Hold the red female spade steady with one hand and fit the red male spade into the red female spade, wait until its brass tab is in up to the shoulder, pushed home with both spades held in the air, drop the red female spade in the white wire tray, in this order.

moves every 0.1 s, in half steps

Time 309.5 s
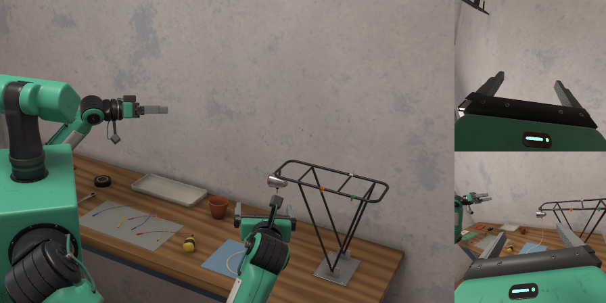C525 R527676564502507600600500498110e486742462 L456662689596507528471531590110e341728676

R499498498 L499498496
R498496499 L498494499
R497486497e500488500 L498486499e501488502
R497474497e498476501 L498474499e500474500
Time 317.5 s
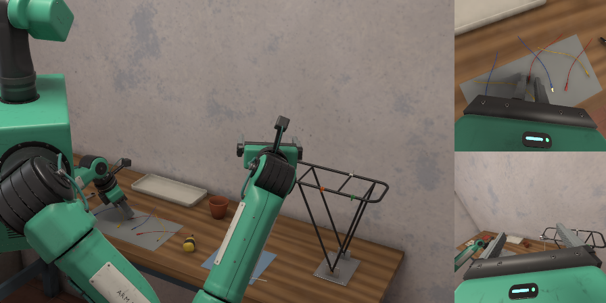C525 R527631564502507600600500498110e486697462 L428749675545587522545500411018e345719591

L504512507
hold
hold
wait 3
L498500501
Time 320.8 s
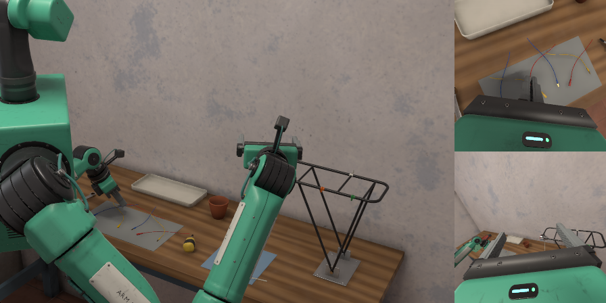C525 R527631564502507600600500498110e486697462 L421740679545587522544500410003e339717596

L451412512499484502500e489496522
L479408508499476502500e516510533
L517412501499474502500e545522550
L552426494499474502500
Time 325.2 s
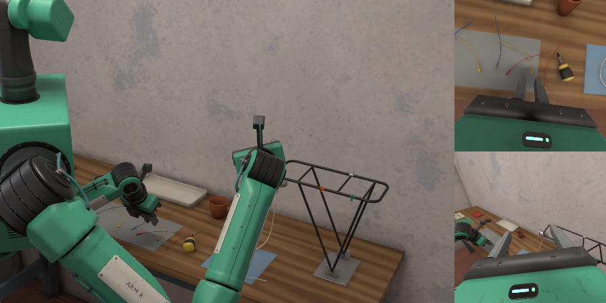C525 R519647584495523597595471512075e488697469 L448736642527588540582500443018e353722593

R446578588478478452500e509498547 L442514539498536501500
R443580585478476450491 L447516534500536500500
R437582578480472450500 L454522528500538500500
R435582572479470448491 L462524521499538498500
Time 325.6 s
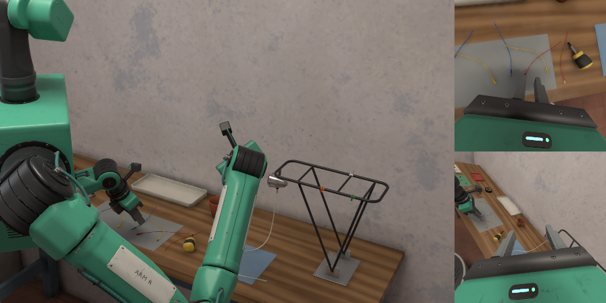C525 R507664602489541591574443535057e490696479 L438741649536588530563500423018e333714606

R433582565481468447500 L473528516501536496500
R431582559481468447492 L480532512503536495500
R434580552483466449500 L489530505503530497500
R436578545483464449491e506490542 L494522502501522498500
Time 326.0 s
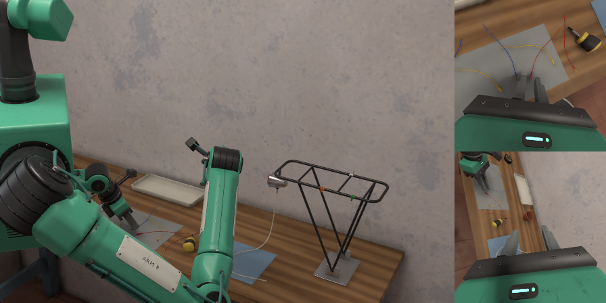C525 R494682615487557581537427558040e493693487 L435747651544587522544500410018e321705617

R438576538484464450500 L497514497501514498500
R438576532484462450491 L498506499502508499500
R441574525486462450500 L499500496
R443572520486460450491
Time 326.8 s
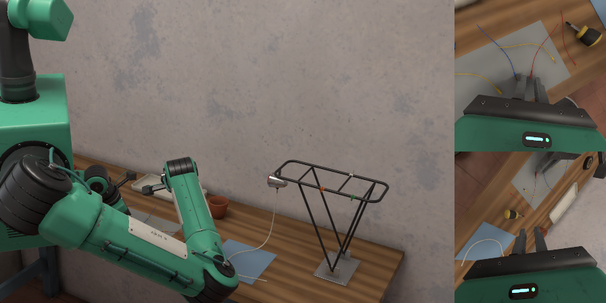C525 R472713625497580560449448568018e496686503 L435749651546587520539500408018e319703620

R459562501487458454500e500486537
R464562498485456454500e502482537
R469560494485456454500
R471556494486458456500
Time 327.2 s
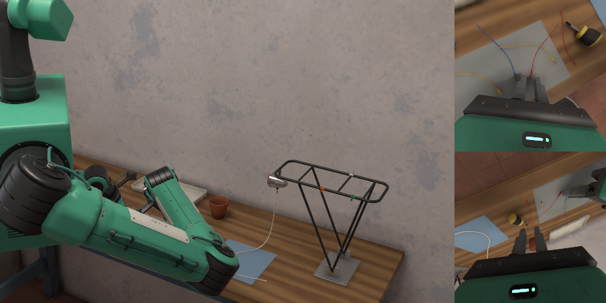C525 R464727625508585551417477550018e496683510 L435748651546587520539500408018e319703620

R477548492487464462500
R483536492489470470500
R490524493492478479500
R492514494496486487500
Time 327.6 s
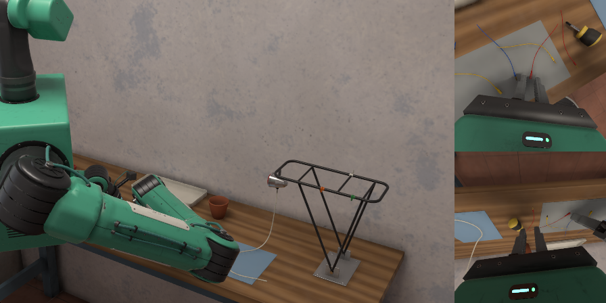C525 R462734624515587548406497535018e497679516 L435749651546587520539500408018e319703620

R496506495498494492500
R497500497499498498500
hold
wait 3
R499498496
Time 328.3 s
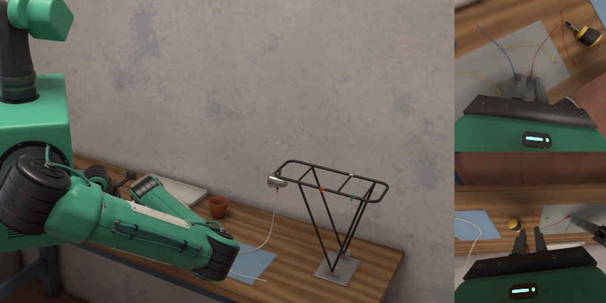C525 R461735624516587547405500532018e497679517 L435749651546587520539500408018e319703620

hold
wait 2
L501500498
L503502497
L506506498499502498500
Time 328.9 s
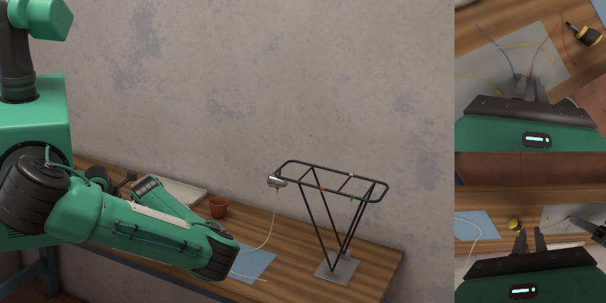C525 R461735624516587547405500532018e497679516 L436749651546587520539500408018e319703620

L506508498
L504508499
L504506499500502500500
L504506499
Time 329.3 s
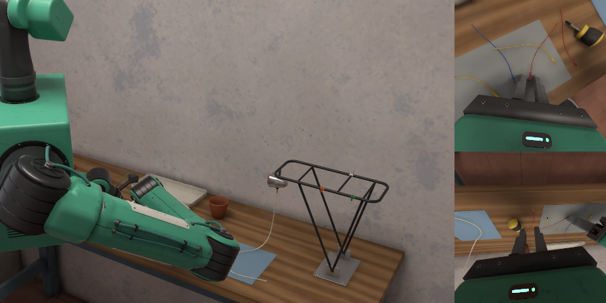C525 R461735624516587547405500532018e497679516 L437751651547586519537500407018e320703621

L504506501
L504506501
L506504500
L506504500
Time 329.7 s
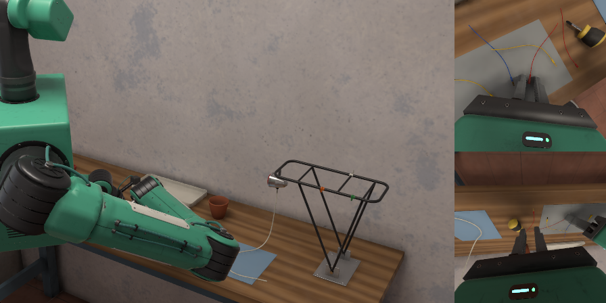C525 R461735624516587547405500532018e497679516 L438752652547586518537500407018e321704621

L507502502
L507502502
L507502502
L506504500
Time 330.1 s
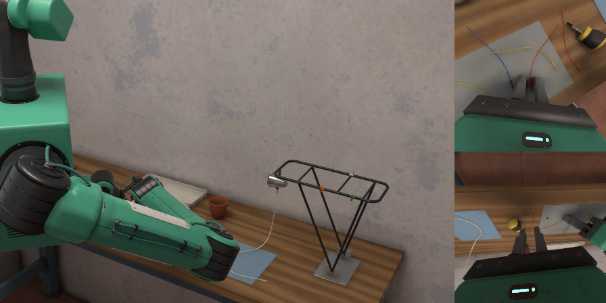C525 R461735624516587547405500532018e497679516 L440753652547586519537500407018e323706622

L497498497
hold
hold
hold
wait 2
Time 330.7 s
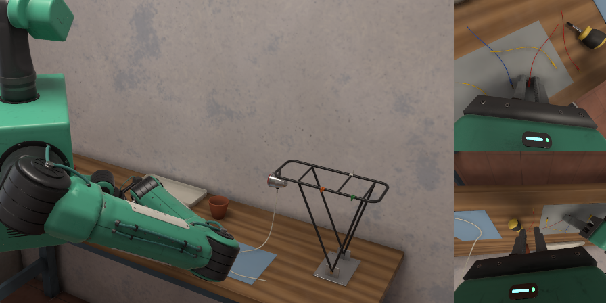C525 R461735624516587547405500532018e497679516 L439753652547586519537500407018e323705622

L499498498500500500482
hold
hold
hold
L497496497
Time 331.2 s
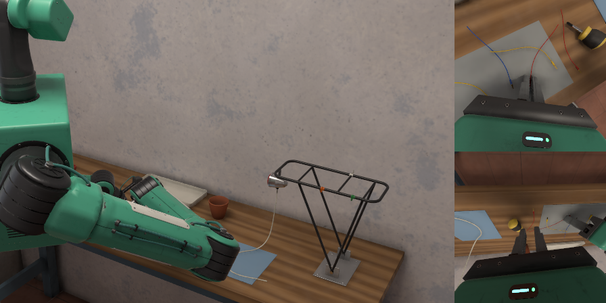C525 R461735624516587547405500532018e497679516 L439753652547587518537500407005e323705622

L489486497
L477472494
L460456490
L447448488498502499500
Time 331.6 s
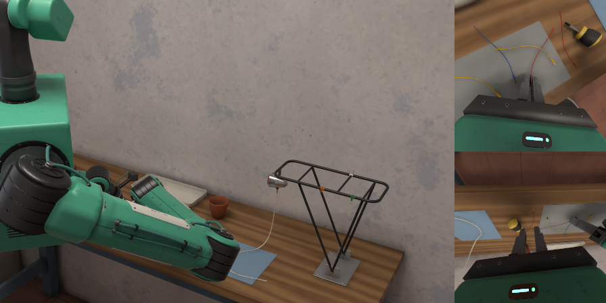C525 R461735624516587547405500532018e497679516 L435748651547587518537500407005e318702621

L446446486487502491500
L454450484474500482500
L464454483462500475500
L472456483453502472500e445412534
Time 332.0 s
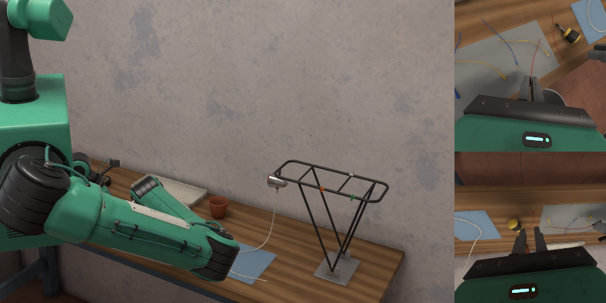C525 R461735624516587547405500532018e497679516 L425738648556583503536480409005e304686624

L479456483451504472500e461434517
L483454484449504475500e478470489
L489448482447504475500e495506468
L497444480446506478500e514536463
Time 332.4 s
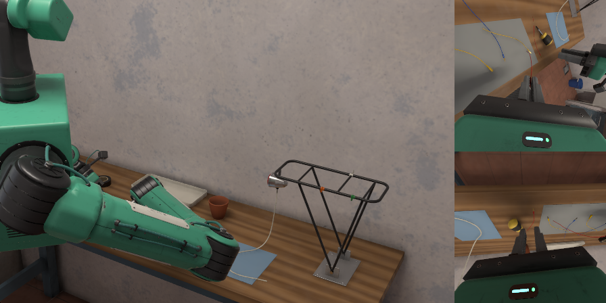C525 R461735624516587547405500532018e497679516 L422728645569568473526442423005e299678623

L513442480447508480500e534560472
R498502501 L529438479447510480500e544560502
R493516510500502500500 L550432480448512484500e549552542
R489536520500504500500 L569430479448514486500
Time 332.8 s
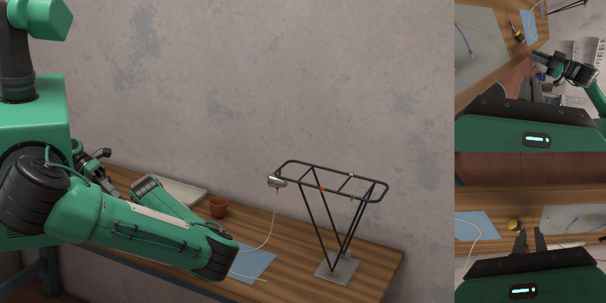C525 R461736624516587547405500532018e496679517 L427716641573543447513415450005e306689623

R488560522500506500500 L583434479453514488500
R490566517 L590440481460514490500
R493546506500504500500 L595444482467512493500
R498516499 L597448481471510494500
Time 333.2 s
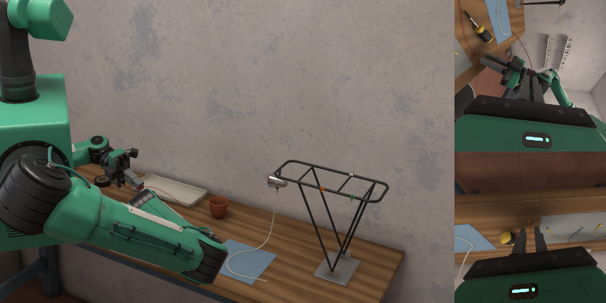C525 R459748629518587546407500536018e490685521 L446703638569519430504403477005e323700638

R499502496 L598452481474510495500
L595458484476508496500
L584464487481508497500
L570470489487506497500
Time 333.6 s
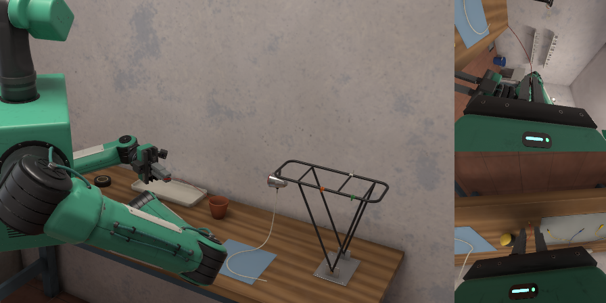C525 R459749628518587546407500536018e490685521 L466694634564504423500400495005e343708648

L553478489491504498500
L539484491493502498500
L519490495
hold
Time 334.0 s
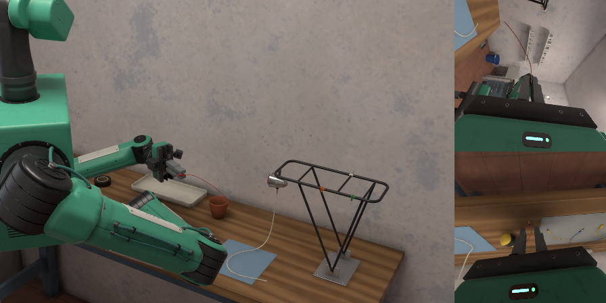C525 R459749628518587546407500536018e490685521 L475691633562499422499400500005e352711651

L497498497500500500500
hold
hold
L499498498
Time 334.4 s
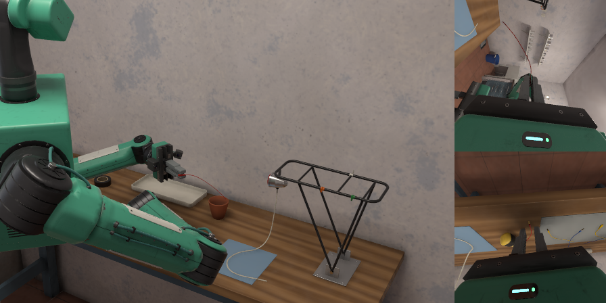C525 R459748628518587546407500536018e490685521 L474691633562499422499400500005e352711651

L499498498
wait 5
R500500500
R501504502
R501506504502498499500
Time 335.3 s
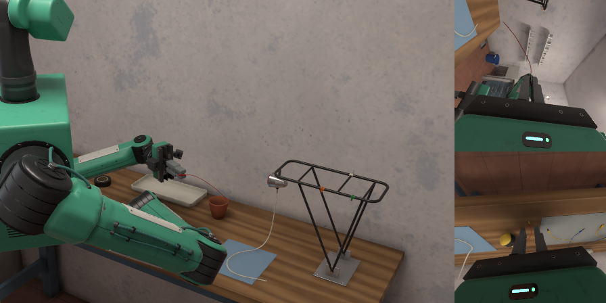C525 R459749629518587546407500536018e490685521 L474691633562499422499400500005e352711651

R501506504
R503508503
R501508504
R502506506500498500500
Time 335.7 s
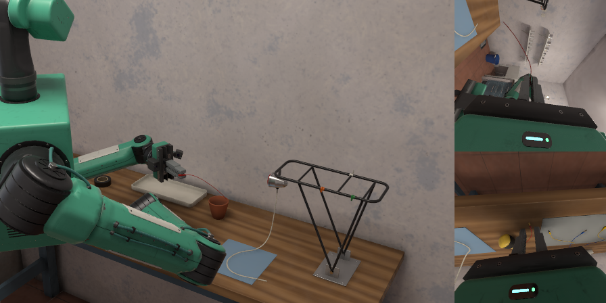C525 R460751630518586547406500535018e489686522 L474691633562499422499400500005e352711651

R502506506
R502506506
R499508504
R501506504
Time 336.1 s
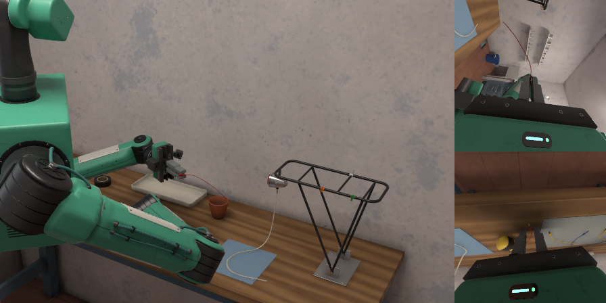C525 R460753632517587547406500534018e489686523 L474691633562499422499400500005e352711651

R501504504
R502502506
R502504506
R499498498
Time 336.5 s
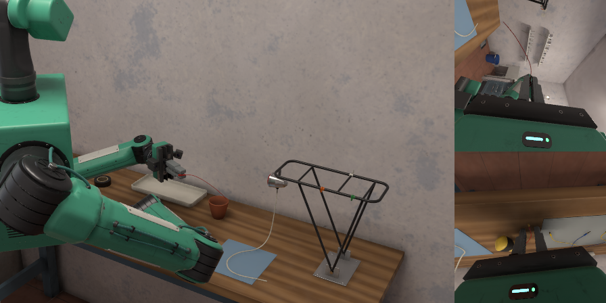C525 R461753633517587547406500534018e488686524 L474691633562499422499400500005e352711651

hold
hold
hold
hold
hold
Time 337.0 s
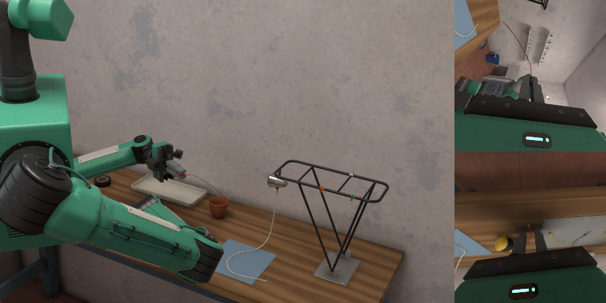C525 R461753632517587547406500534018e488686524 L474691633562499422499400500005e352711651

R499500498500500500482
hold
hold
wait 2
R496488495
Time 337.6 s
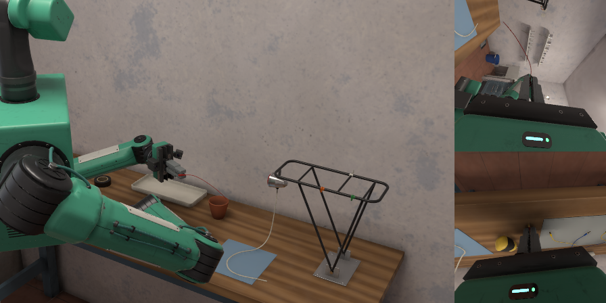C525 R461753632517587547406500534003e488686524 L474691633562499422499400500005e352711651

R496472493
R497454488503504503500
R496442485507510509500
R494446487512522521500 L499498496
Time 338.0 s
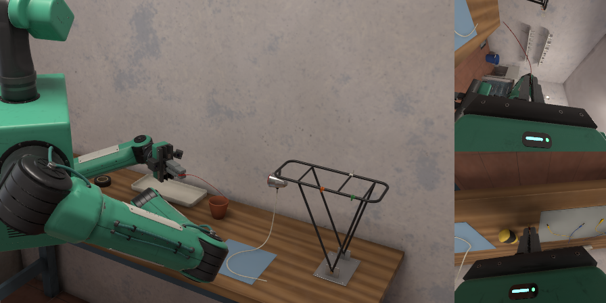C525 R460745630516586548407496537003e491684521 L474691633562499422499400500005e352711651

R495458491516534533500 L500498494
R496466493520540540500e486544452 L502498493
R498468492520540540500e482546451 L502498493
R497470490516540543500e479544454 L504498491
